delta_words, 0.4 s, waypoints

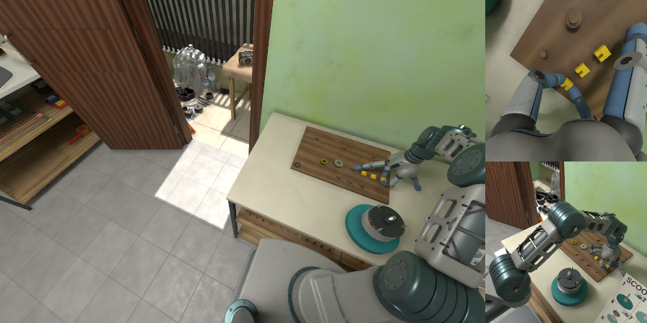R 620 714 391, 0 100 0, 43 0 90, 15, tips 0 -16 157, 118 0 143, 0 19 157, -121 0 141. Base. Camera 1543, 0 83 56, 100 0 0

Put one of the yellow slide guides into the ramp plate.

R left 8 up 30 near 24 cw 3 close 4t500501499i499500501m500498498r500500500 B500500500
